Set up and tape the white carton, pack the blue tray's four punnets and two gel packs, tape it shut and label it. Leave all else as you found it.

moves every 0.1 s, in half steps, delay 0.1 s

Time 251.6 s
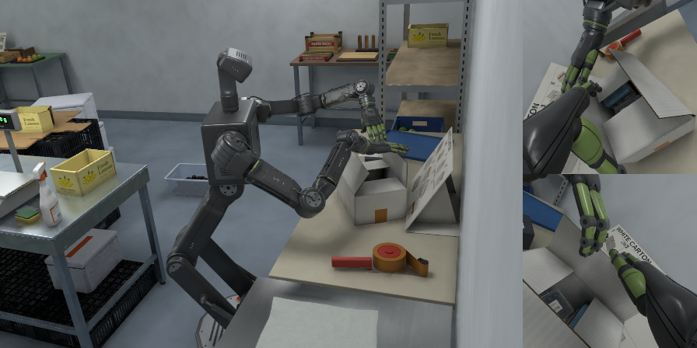C525 R595711696531594513587467536030t555604575i527644597m504654602r482645598l461620589e516707626 L588701736500600500490500599096t515537606i521371607m504370608r487369604l469375583e528677796

R485534494
R466526494502500496500
R452522494502500498500l499501497
R443524491i500499501l500497502
R436522492l500500499e472522478
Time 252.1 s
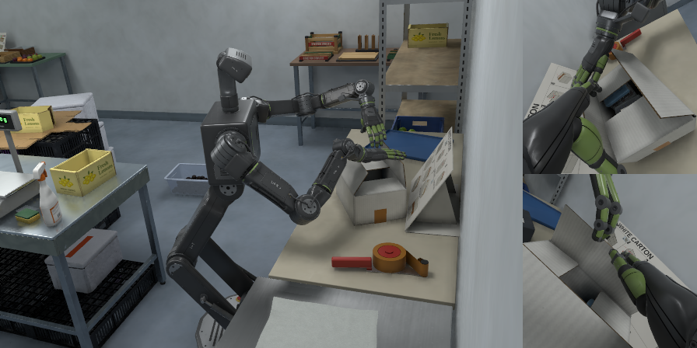C525 R590717695535593513586462534031t555604575i526645595m504654602r482645598l460624585e510713624 L588701736500600500490500599096t515537606i521371607m504370608r487369604l469375583e528677796

R432518494496502514500i501498503l501496504
R432512498493504521500i501497503l500499500
R443516503496506518500l501496503
R459524509499506510500i502496504l501500498
R477536509499506506500i502497504l501500498
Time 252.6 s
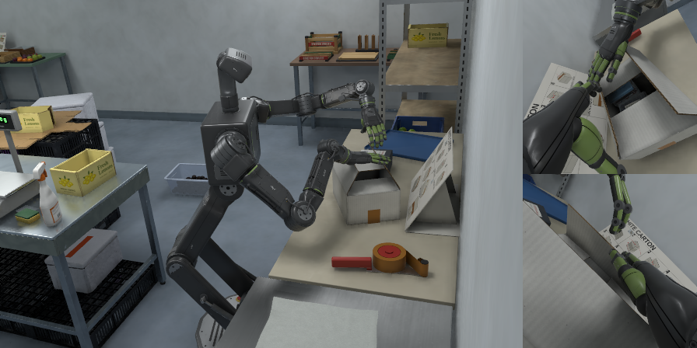C525 R575719694529595510589469532031t555604575i526645595m504654602r482645598l459623585e506717622 L588701736500600500490500599096t515537606i521371607m504370608r487369604l469375583e528677796

R493542511500504502500i502497504l501500498
R501558512500502500500i501497503l502500498
R503580512500500498500t502500499l502498500
R505596509501502494500i500497503l501500497
R505588507503502488500i500498502
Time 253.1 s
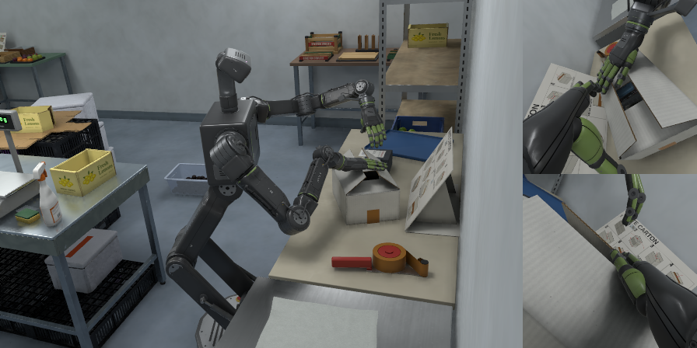C525 R574728697533594510590466528028t554605574i528642598m504654602r482645598l460624584e501722624 L587701736500600500490500599096t515537606i521371607m504370608r487369604l469375583e528677795

R504574500501502494500t502498501i500497504m501500500l500500499
R503538494498500500500t502498501i499497504l500499502
R496488485497498506500t501499502i499497504l500499503e512486481
R487438474495494511500i499496505
R475380461494490513500t500499502m500499501l500498503
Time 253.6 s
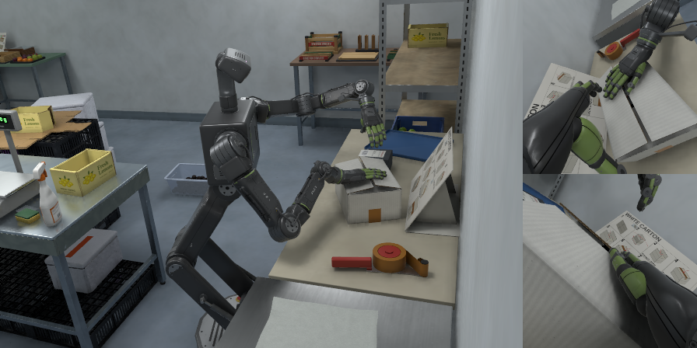C525 R574737698541590513586457527030t558604573i528644597m505654601r483645597l461623583e495726622 L588701736500600500490500599096t515537606i521371607m504370608r487369604l469375583e528677795

R467350456494488513500t498500502l500499502
R473394473t498500501i499499501
R487458490t498501500i500502498l499501500
R498492498500500502500i500503497
hold
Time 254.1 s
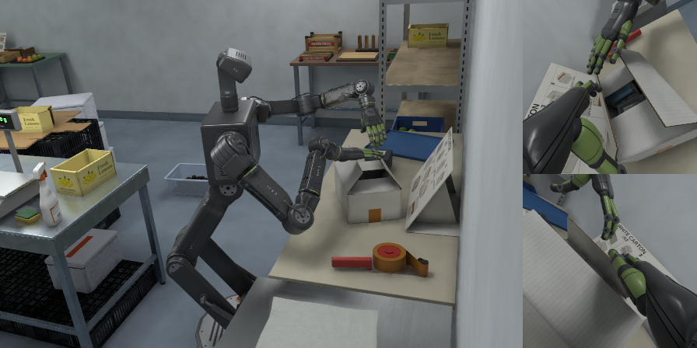C525 R569712690533594512587465534029t556603575i527641600m505653602r483645598l460623585e505716616 L588701736500600500490500599096t515537606i521371607m504370608r487369604l469375583e528677796

R498498498
Rt501500499i500500499 L500496502502496502500t500496504i500506505m500505505r500506506l502505506
R500496496 L503496523505484509500t500488510i500512510m500511510r500512510l503510511
R507496495t500500499 L509496545510472515500t500488509m500512509r500512510l502510511
R509496495t499500500 L513494558514466518500t500490507i500512509m500513509r500513509l501511510
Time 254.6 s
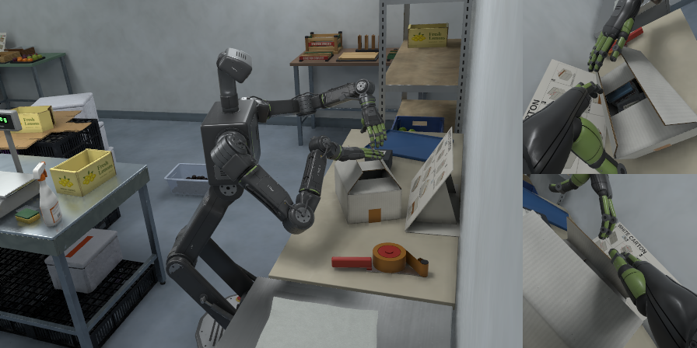C525 R569712690532594513587465534030t556604574i527643597m505653602r483645598l460623585e505715616 L588701738497600502485498599096t515532611i521376612m504375613r487374609l471379589e528676796

R509498495500500500500 L515494562516462520500t500494504i500512508m500513508r500512508l500511509
R509498495 L512494566516460520500t500496502i500513507m500512506r500513506l500511508
R507496495e506490497 L510492568516458520500t500497502i500515505m500512504r500513504l500511507
R507496495500502502500 L509490574518454520500t500496502i500513502m500512501r500512501l501510506
R507498495 L508492580520450521500t500493504i500509501m500513501r500513500l501509504
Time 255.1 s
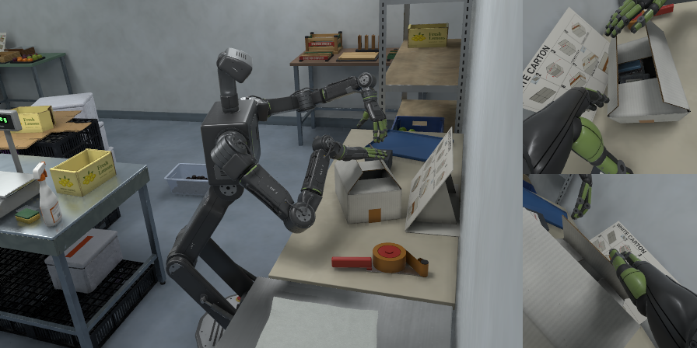C525 R572711689532594512587466534030t555604574i527643596m505653602r483645598l460623585e506714616 L591699757476597509453480586096t515520619i521396624m504395625r487395621l472397603e527671798

R507498495 L505490587522444519500t500491504i500513500m500512500r500512500l500509504e495472509
R509496495 L503490593522440519500t500488504i500513500m500512500r500513500l500507503e493468511
R509496493 L498490598522436517500t500487502i500512500m500512500r500513500l500511502
R511496493 L494492602524432517500t500490501i500511500m500512500r500512500l500513501
R511498491 L487494607526430515500t500488500i500505500m500505500r500505500l500506500
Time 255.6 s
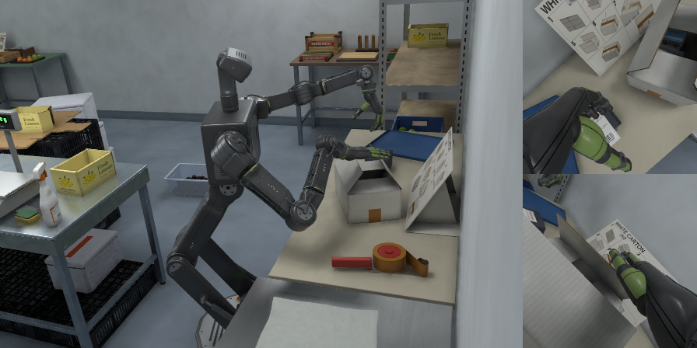C525 R575711688531594512588467534030t555604574i527643596m505653602r483645598l460623585e507713616 L592697781453588506422455544076t515506624i521416625m504414625r487415621l473412609e525664801

R513496492500502500500 L483492609527426511500t500489500i500504500m500505500r500503500l500503500
R513496492 L476494612529424508500t500489500i500502500l500501500
R513496494 L472496613530422504500t500489500
R511496493500500502500 L466496613530420502500t500498500i500502500r500501500
R511496493 L463496608529422497500t500493500i500505500m500503500
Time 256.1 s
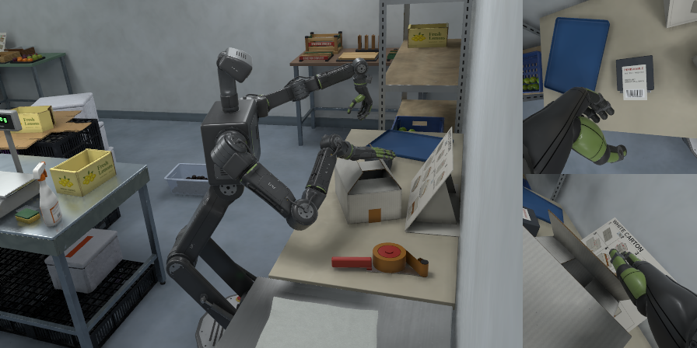C525 R579711686531594511588467533030t555604574i527643596m505653602r483645598l460623585e508712616 L587697812445583489421444473051t515489625i521423625m504423625r487422621l473420609e520660806

R513496492500502500500 L459496606529424495500t500498500i500501500m500501500
R513496492 L455498601529424493500t500491499i500503499m500502499
R513496494 L452496599529426493500t500498500i500497500m500498500e469494522
R511498493 L450496593527430491500
R509498493500502500500 L451496587528434489500
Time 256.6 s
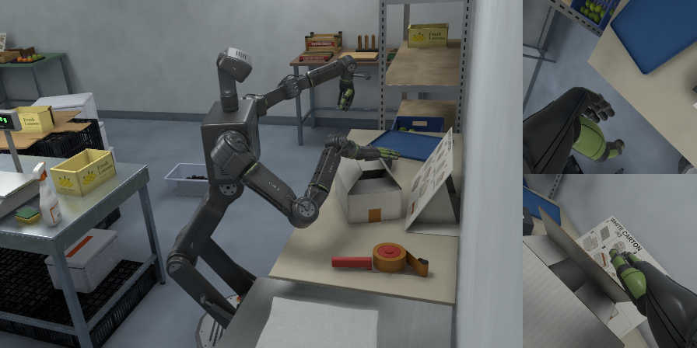C525 R583711685530595511589468532030t555604574i527643596m505653602r483645598l460623585e510710616 L576697840462589476463462415041t515481624i521426625m504425625r487422621l473420609e512660814

R509496493 L450496579526438489500
R509496495 L451494571523442491500
R507496495500500500500 L450494564523444491500
R507498495 L453494559523450491500
R509498493 L453494553521454491500
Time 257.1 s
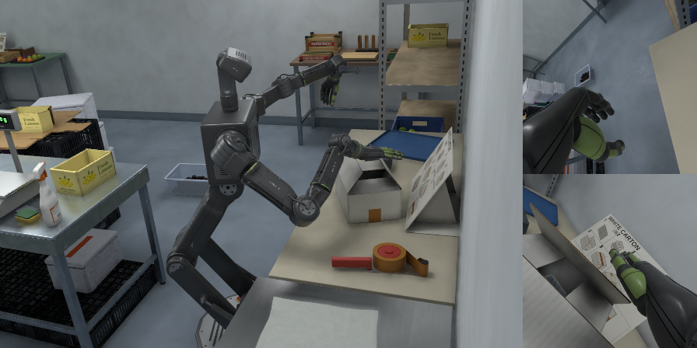C525 R586710684530595510589468532030t555604574i527643596m505653602r483645598l460623585e511709616 L564696862484597482516484403045t515483625i521423625m504423625r487422621l473420609e505660819

R509496493500500502500 L454494549519456490500
R507496495 L454494543517460490500
R507496495500502500500 L455492541517462492500
R507498495 L459492537517464494500
L475494521511478495500
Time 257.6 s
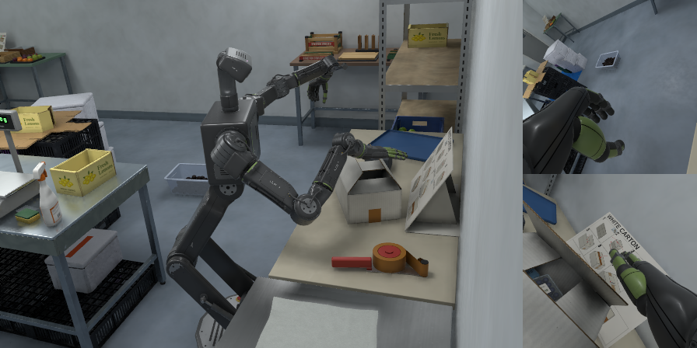C525 R589710683529595510590469531030t555604574i527643596m505653602r483645598l460623585e512708616 L552695877498600496553498415045t515483625i521423625m504423625r487422621l473420609e499661822

hold
hold
R498498498
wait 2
R496498498
R497498496 L497496496
hold
